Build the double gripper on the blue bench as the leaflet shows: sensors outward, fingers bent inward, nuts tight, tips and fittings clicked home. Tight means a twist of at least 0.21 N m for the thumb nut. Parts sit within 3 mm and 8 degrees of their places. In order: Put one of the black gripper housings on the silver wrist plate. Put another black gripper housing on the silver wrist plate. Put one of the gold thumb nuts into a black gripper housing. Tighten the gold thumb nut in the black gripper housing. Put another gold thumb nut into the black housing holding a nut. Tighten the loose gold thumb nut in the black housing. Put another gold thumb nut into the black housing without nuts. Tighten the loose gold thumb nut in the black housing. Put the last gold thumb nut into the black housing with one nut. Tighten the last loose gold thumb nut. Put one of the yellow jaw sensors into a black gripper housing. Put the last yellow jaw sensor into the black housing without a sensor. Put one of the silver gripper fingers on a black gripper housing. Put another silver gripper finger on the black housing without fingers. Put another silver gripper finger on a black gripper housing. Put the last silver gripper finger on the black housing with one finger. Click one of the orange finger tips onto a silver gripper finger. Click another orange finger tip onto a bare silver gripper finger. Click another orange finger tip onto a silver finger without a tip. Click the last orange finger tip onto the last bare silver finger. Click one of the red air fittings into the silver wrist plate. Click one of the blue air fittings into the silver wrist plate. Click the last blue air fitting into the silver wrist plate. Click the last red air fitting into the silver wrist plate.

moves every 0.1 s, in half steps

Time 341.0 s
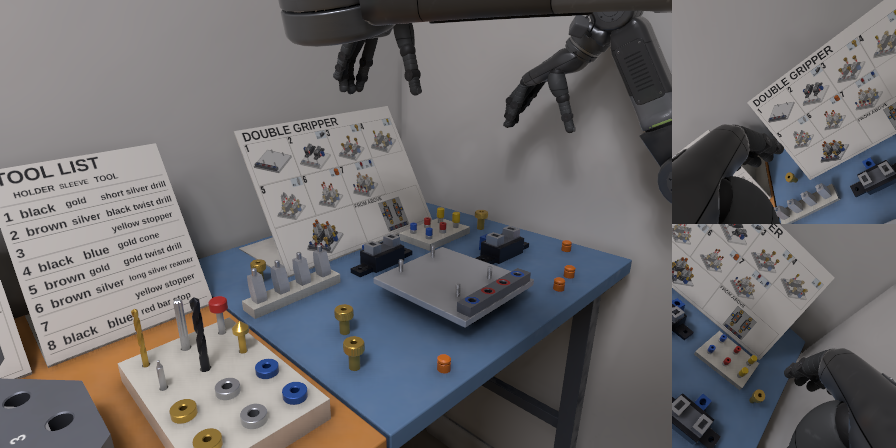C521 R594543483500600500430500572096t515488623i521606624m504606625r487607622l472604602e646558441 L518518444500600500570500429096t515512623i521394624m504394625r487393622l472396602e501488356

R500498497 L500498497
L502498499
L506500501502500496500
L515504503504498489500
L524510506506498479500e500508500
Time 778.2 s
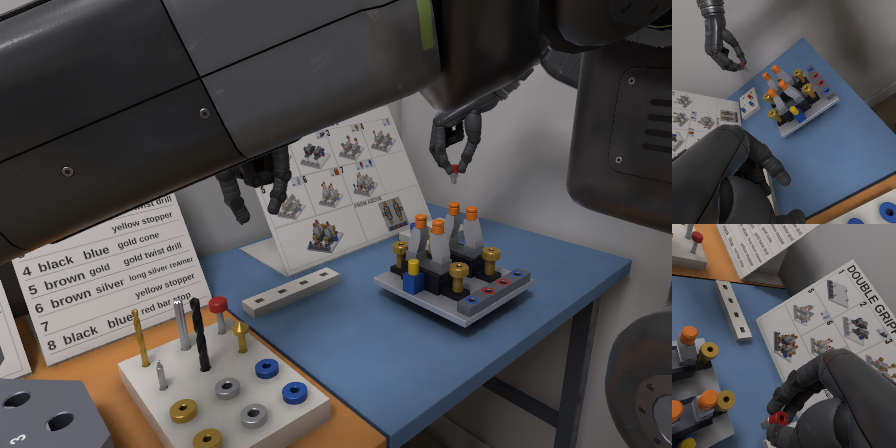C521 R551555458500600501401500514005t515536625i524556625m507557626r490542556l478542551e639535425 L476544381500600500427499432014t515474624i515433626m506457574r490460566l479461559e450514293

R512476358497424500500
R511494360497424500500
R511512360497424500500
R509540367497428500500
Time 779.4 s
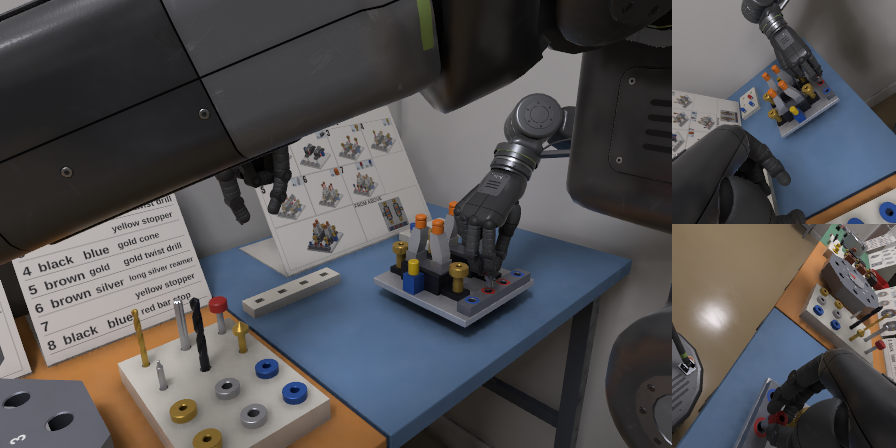C521 R554582414500600500423500436006t515536625i524557626m506557626r490543556l478542551e644546414 L476544381499600500427500432014t515474624i515433626m506457574r490460566l479461559e450514293

R503504500
hold
hold
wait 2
R501500502501500504500
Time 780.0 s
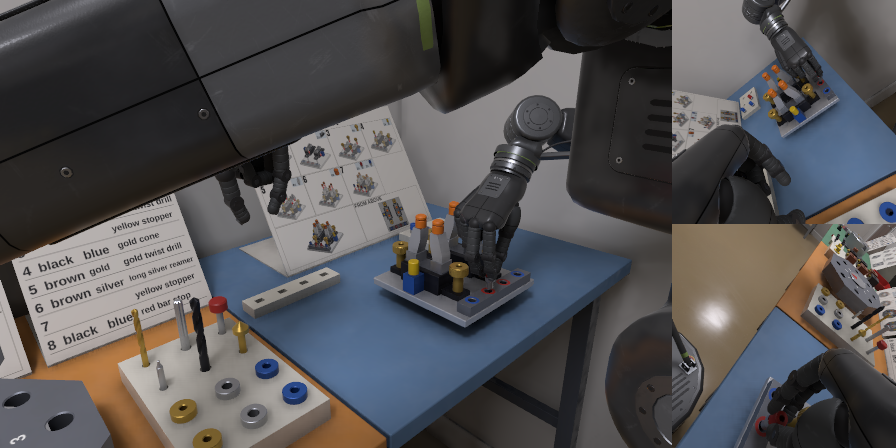C521 R554583414500600500423500436006t515536625i524557626m506557626r490543556l478542551e644546414 L476544381499600500427500432014t515474624i515433626m506457574r490460566l479461559e450514293

R501504502501500507500
R501506502501500507500
R503508500
R503508500
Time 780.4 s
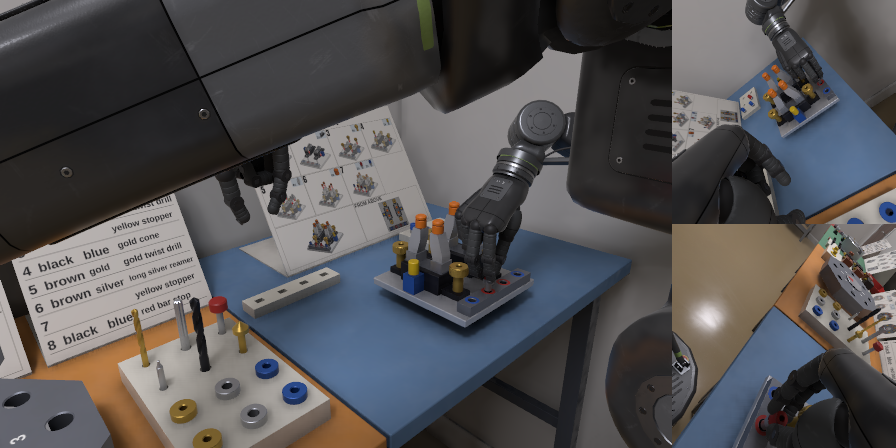C521 R554584414496600501423498436006t515536625i524557626m506557626r490543556l478542551e646547412 L476544381499600500427500432014t515474624i515433626m506457574r490460566l479461559e450514293

R502510499
R500510500
R502510499
R503508500
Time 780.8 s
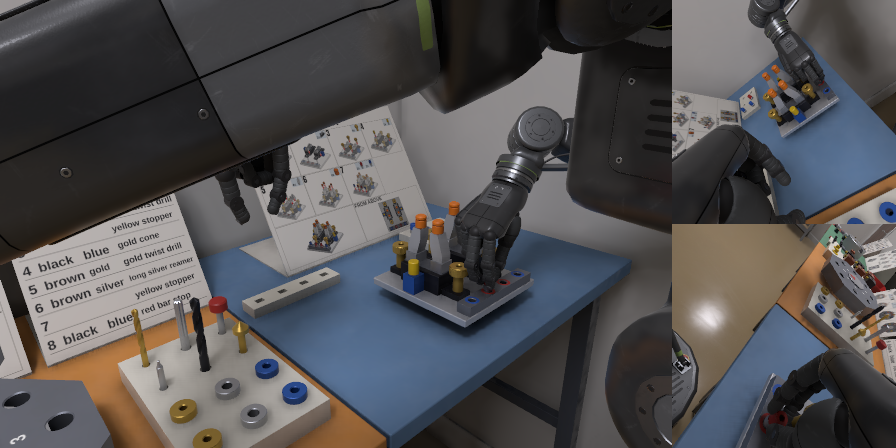C521 R554586414497600501423498436006t515536625i524557626m506557626r490543556l478542551e646548412 L476544381499600500427500432014t515474624i515433626m506457574r490460566l479461559e450514293

R503508500
R501508502
R502510499
Rt501516494
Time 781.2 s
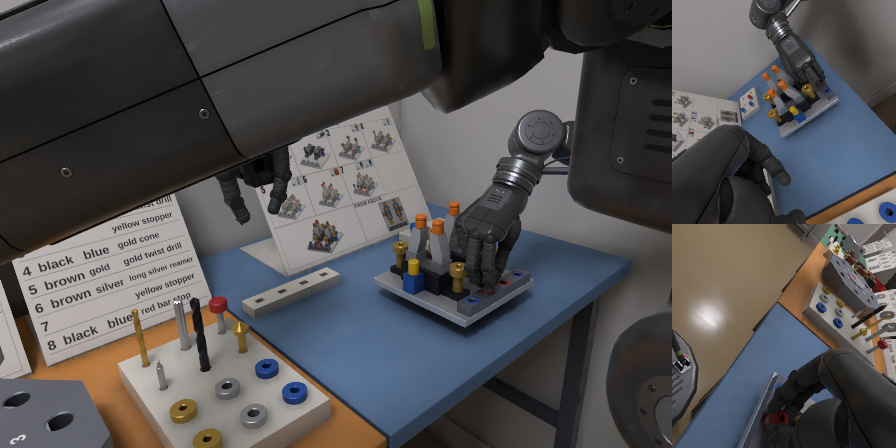C521 R554587414496600501423498436006t515536625i524557626m506556626r490543556l478542551e646548411 L476544381499600500427500432014t515474624i515433626m506457574r490460566l479461559e450514293

Rt501518494i498491497m499491496
Rt501521492i498490496
hold
Rt501520493m500491496
hold
R501502502
R501500502t501510497i499495498m500495498
Rt500501500i500499500m499500500
Rt500499500i500501500m499501500
Rt500499500i500501500m500501500
Rt500498500i499502500m500502500
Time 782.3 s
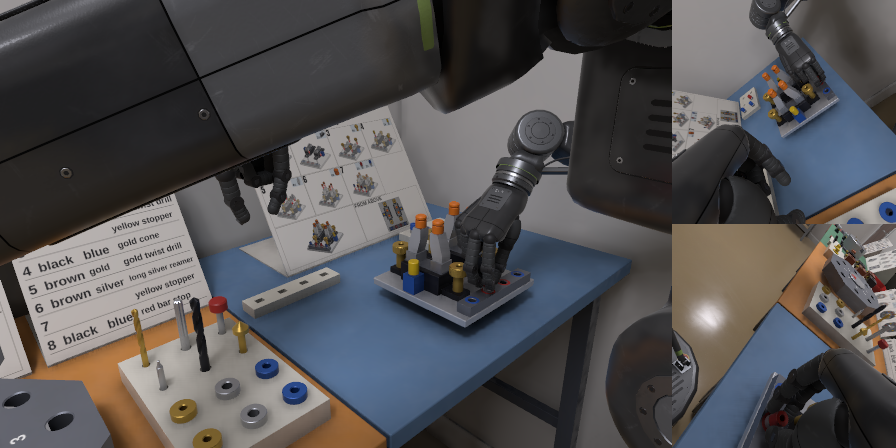C521 R554587414496600501423498436009t515534625i524558626m506558626r490543556l478542551e646548411 L476544381499600500427500432014t515474624i515433626m506457574r490460566l479461559e450514293

Rt500498500i499503500m500503500
Rt500495499i499506499m500506499r500499504l500499503
Rt500497499i500506499
Ri500503500m500502500r500498507l501498506
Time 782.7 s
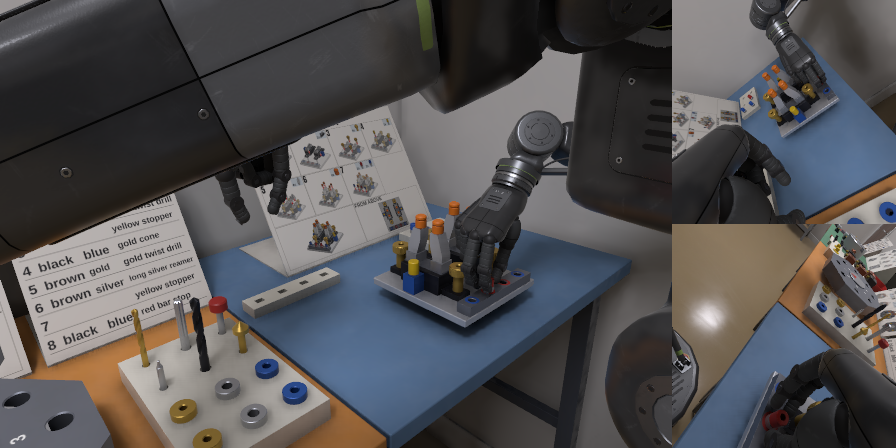C521 R554588414497600501423498436019t515530624i524564625m506564625r490542559l478541554e646548411 L476544381499600500427500432014t515474624i515433626m506457574r490460566l479461559e450514293

Rl500499503
Rr500501503l500500503
Ri500499500r500500502l500500502
Rr500500502
Rt500501500
Rr500499501l501500501
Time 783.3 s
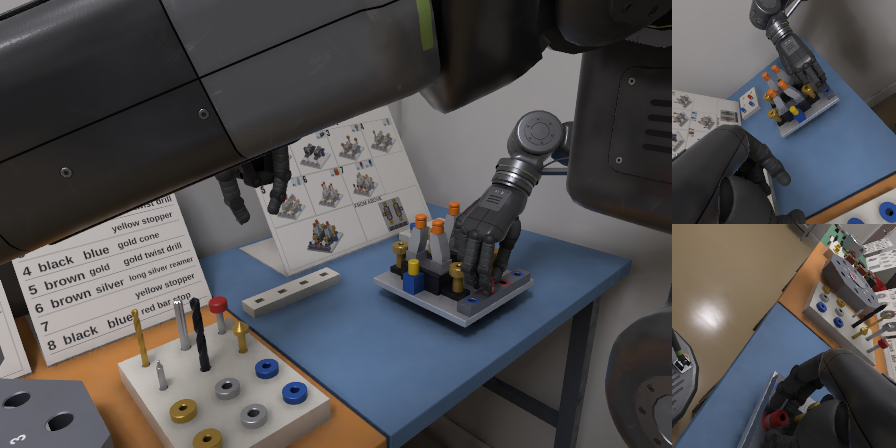C521 R554588414496600501423498436018t515530624i524563625m506563625r490541565l478540558e646548411 L476544381499600500427500432014t515474624i515433626m506457574r490460566l479461559e450514293

R503496500t500498500i500502500m501502500r500499501
R503480500
R503458500500502500500l500499501
R501430504500504500500m500501500
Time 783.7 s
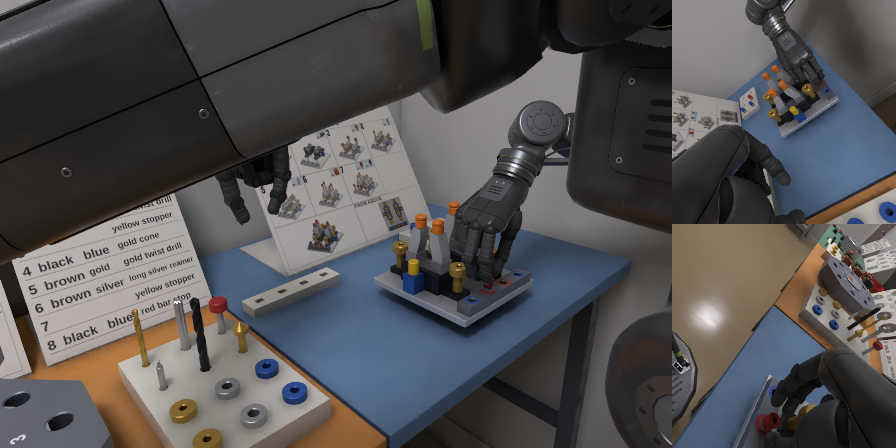C521 R554583414496600501423498436022t515528624i524565625m507565625r490540566l479539560e646547412 L476544381499600500427500432014t515474624i515433626m506457574r490460566l479461559e450514293

R499414511500508500500
R495396535500520500500
R490392560499534498500
R486410595499554498500
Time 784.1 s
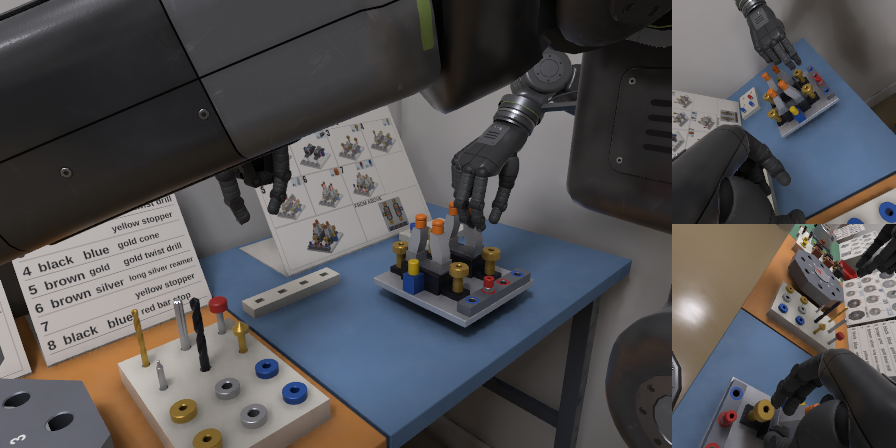C521 R552563422497600501414498450022t515528624i524565625m507565625r490540566l479539560e644541419 L476544381499600500427500432014t515474624i515433626m506457574r490460566l479461559e450514293

R481442618499568498500
R479478632499578498500
R478502636500580500500
R478526636500580500500
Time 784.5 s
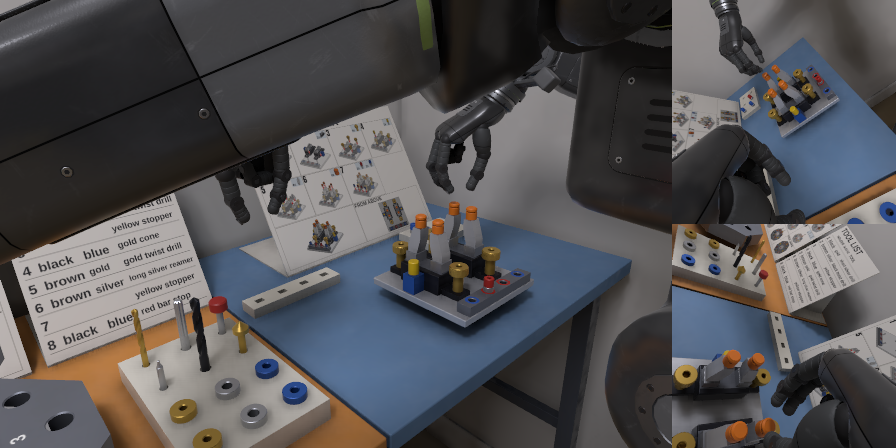C521 R548559448499600501400499499022t515528624i524565625m507565625r490540566l479539560e641538423 L476544381499600500427499432014t515474624i515433626m506457574r490460566l479461559e450514293

R478538636502580499500
R479548632502578499500
R480556629502576499500
R480564623500574500500
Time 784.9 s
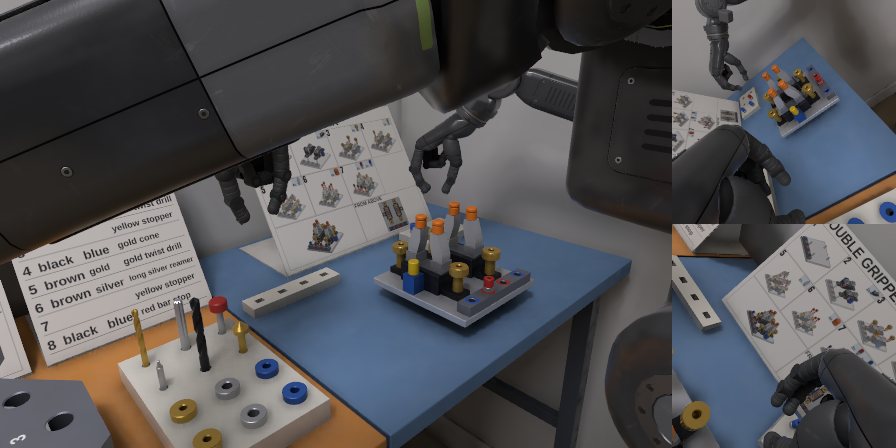C521 R544569474500600500413500549022t515528624i524565625m507565625r490540566l479539560e631539423 L476544381499600500427499432014t515474624i515433626m506457574r490460566l479461559e450514293

R480570620500572500500
R482576613503568500500
R483578602503562500500
R489572574503546500500
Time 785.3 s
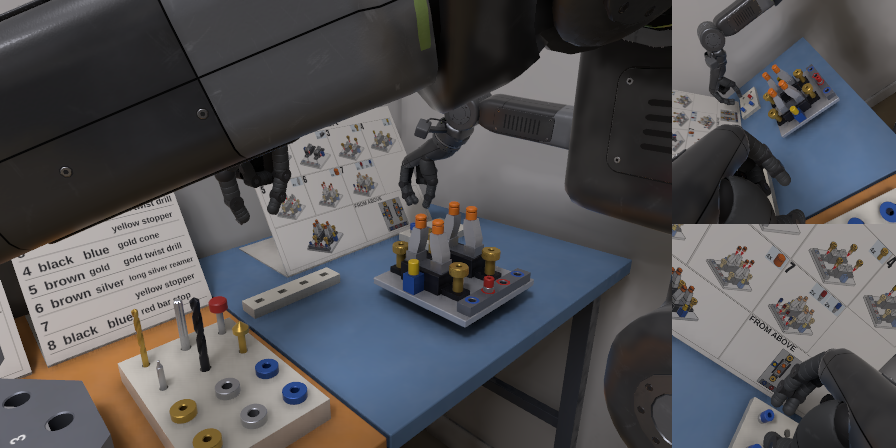C521 R540584495500600498443501582022t515528624i524565625m507565625r490540566l479539560e615538424 L476544381499600500427499432014t515474624i515433626m506457574r490460566l479461559e450514293

R494562549503530500500
R498544523504514499500
R501530507
R502516499
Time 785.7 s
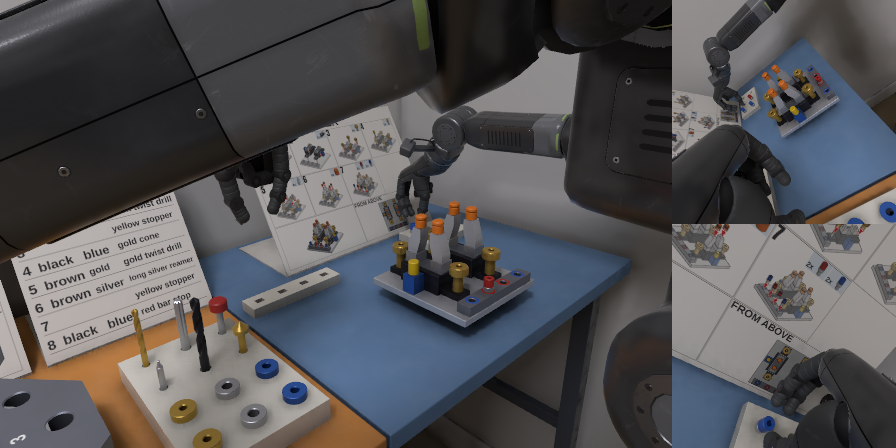C521 R539592500500600500451500587022t515528624i524565625m507565625r490540566l479539560e607536423 L476544381499600500427500432014t515474624i515433626m506457574r490460566l479461559e450514293

hold
hold
hold
R501506502
R501512502
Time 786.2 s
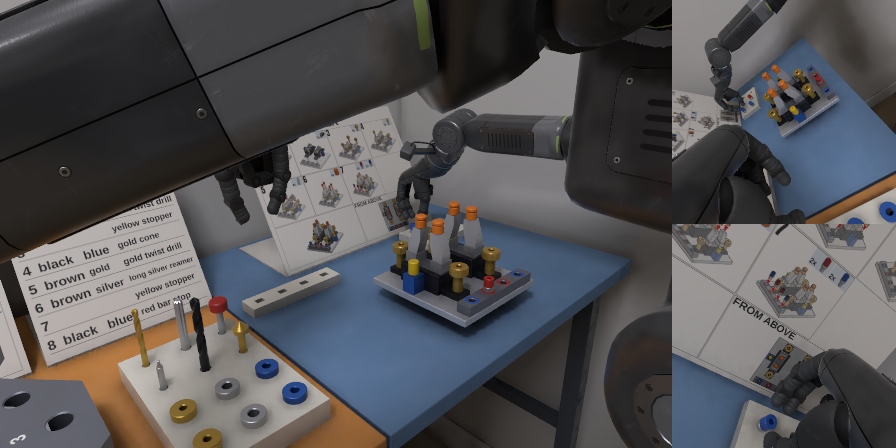C521 R539593500500600500450500587022t515528624i524565625m507565625r490540566l479539560e606536423 L476544381499600500427499432014t515474624i515433626m506457574r490460566l479461559e450514293

R501518502
R502520499
R502518499
R502512499
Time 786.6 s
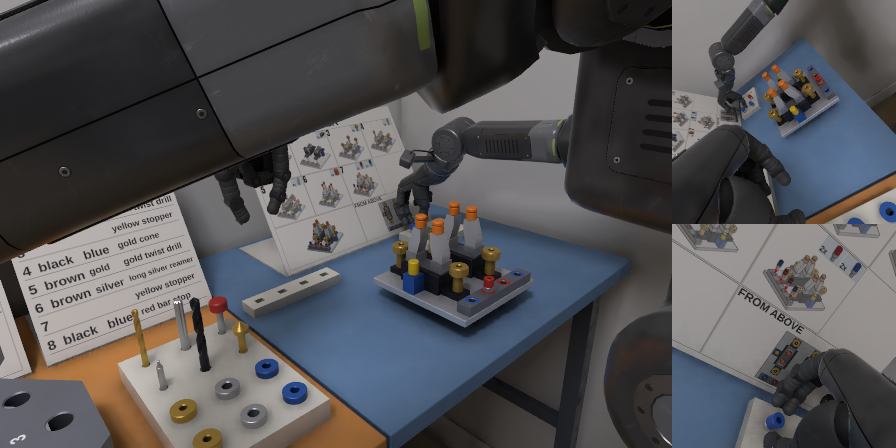C521 R539597500500600500450500587022t515528624i524565625m507565625r490540566l479539560e604536423 L476544381499600500427500432014t515474624i515433626m506457574r490460566l479461559e450514293

R503504500
hold
hold
Rt500504500i500496500m500495500
hold
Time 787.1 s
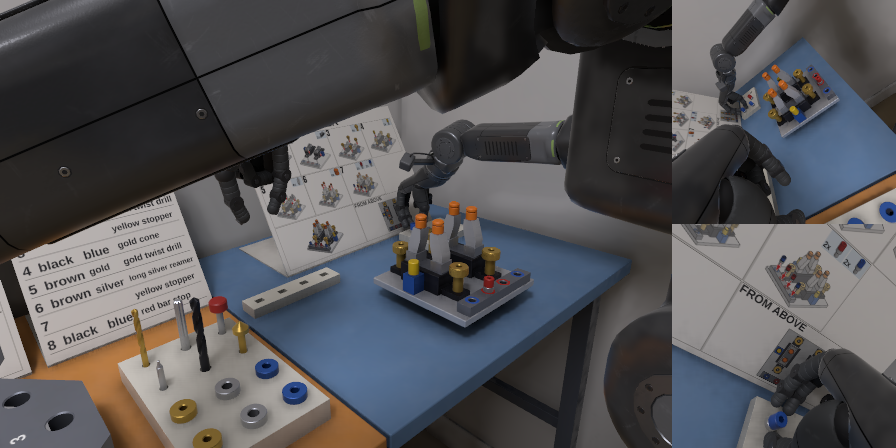C521 R539597500500600500450500587022t515528624i524565625m507565625r490540566l479539560e604536422 L476544381499600500427500432014t515474624i515433626m506457574r490460566l479461559e450514293

Rt500504500i500495500m500494500
Rt500503500i500495500m500494500
Rt500503500i500495500m500494500
Rt500503500i500495500m500494499
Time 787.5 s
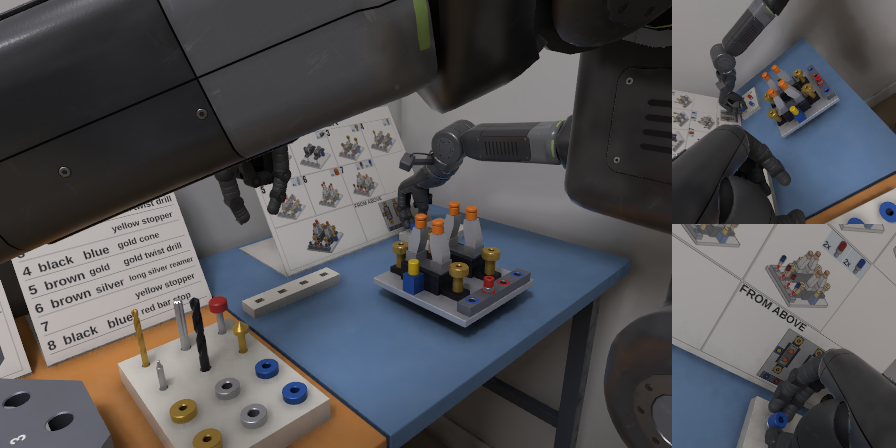C521 R539597500500600500450500587010t515533624i524558625m507557626r490540566l479539560e604536422 L476544381499600500427500432014t515474624i515433626m506457574r490460566l479461559e450514293

Rt500499500i500495500m500500499
Rt500503499i500498499m500497498
Rt501511497i499497498m499494498r500500498l500501498
Rt501515496i499496498m499493498r500500497l501500497
